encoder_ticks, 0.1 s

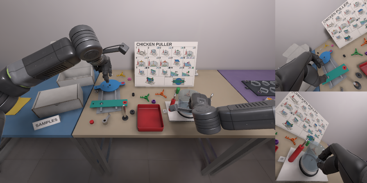R joints 109 45 -130 127 -159 83 -62, 493 -227 110, 41 -14 -90, 87 -25 43, 0, tips 15 39 123, 24 50 125, 5 52 125, -10 43 56, -22 42 51. L joints 90 42 -68 108 57 -97 67, 517 180 246, 5 1 -100, -98 -17 -5, 29, tips 15 -25 124, 24 -69 125, 6 -69 125, -10 -40 66, -21 -40 60. Torso joints 328. Base. Camera 86 7 548, 75 6 -66, 8 -100 0
3285,2559,573,3498,239,2990,1339,0,15,39,123,24,50,125,5,52,125,-10,43,56,-22,42,51,3070,2525,1270,3280,2691,940,2816,29,15,-25,124,24,-69,125,6,-69,125,-10,-40,66,-21,-40,60,328,0,0,2048

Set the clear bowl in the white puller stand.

3283,2562,571,3501,230,2992,1343,0,21,71,107,17,29,114,5,42,119,-11,43,56,-21,41,52,3070,2525,1270,3280,2691,940,2816,29,15,-25,124,24,-69,125,6,-69,125,-10,-40,66,-21,-40,60,328,0,0,2048
